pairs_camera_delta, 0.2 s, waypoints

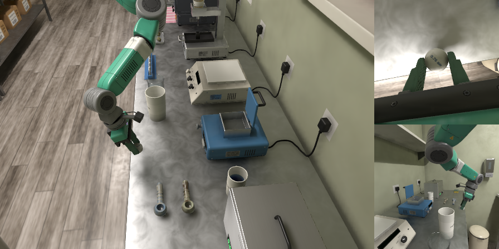R -181 76 951, 34 66 67, 10 68 -72, 38. Camera 771, 0 -72 -69

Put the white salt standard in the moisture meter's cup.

position x=+31 y=-32 z=-22 rotation rx=+0.2 ry=-0.2 rz=-0.1 grip=-4
